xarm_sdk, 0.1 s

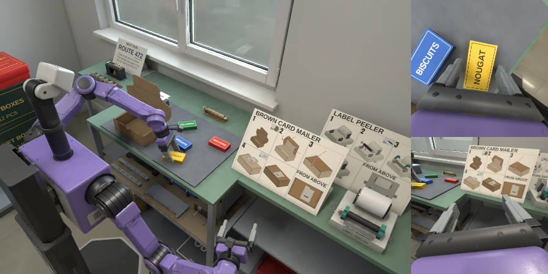R 302 -611 929, 94 34 -7, 35 -90 26, 94. L 478 -114 838, 14 -31 -94, -91 -41 0, 74. Base. Camera -235 -885 1830, 59 48 -65, 64 -77 1
right.set_servo_cartesian([302.4, -611.0, 929.2, 104.9, -74.4, 95.5])
right.set_gripper_position(850)
left.set_servo_cartesian([477.9, -114.3, 838.3, 180.0, -19.7, -66.0])
left.set_gripper_position(669)
base.move(0.0, 0.0, 0.0)

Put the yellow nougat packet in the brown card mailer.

right.set_servo_cartesian([302.2, -610.7, 929.5, 104.8, -74.4, 95.7])
left.set_servo_cartesian([478.1, -116.2, 829.7, 180.0, -19.8, -66.0])
